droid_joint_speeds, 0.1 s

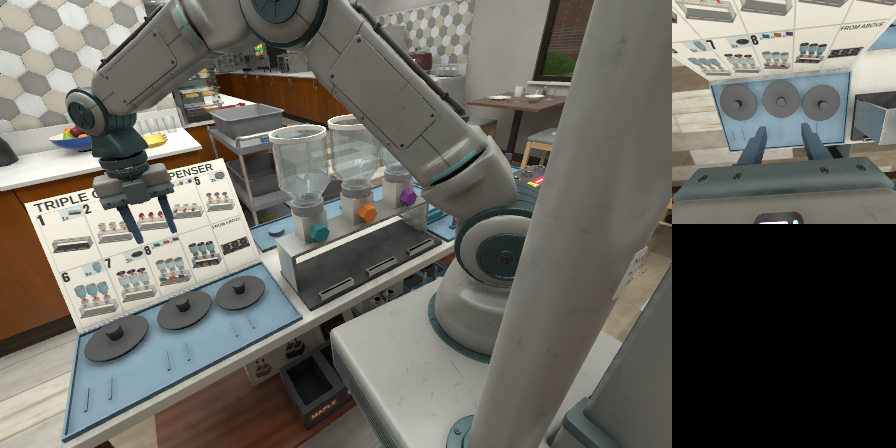R joints -41 38 9 76 -6 66 46, 473 434 220, 0 0 -100, 8 -100 0, 49. Torso joints 527. Base. Camera -144 337 502, 78 -37 -50, -46 -88 -7

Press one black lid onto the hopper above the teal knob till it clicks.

[-0.05, 0.26, -0.03, 0.12, -0.03, -0.37, 0.05, 0.56, 0.000, 0.000, 0.000, 0.00]
